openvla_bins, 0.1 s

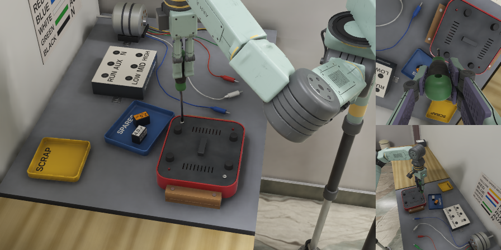R -15 -133 1114, 0 73 68, 23 66 -71, 31. Base. Camera 886, 0 -73 -68

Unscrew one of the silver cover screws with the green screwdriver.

129 128 129 128 158 156 0 128 128 128
